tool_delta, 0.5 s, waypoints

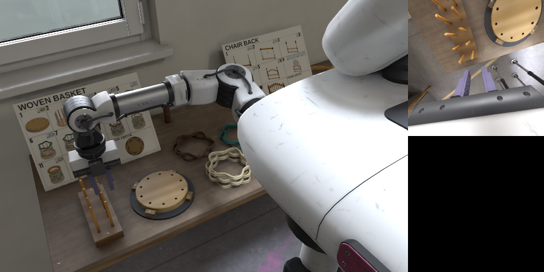R -286 618 637, 0 100 1, 92 -1 38, 26. Base. Camera 813, -3 59 81, 100 5 0

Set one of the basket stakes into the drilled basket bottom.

R516493563501499500500
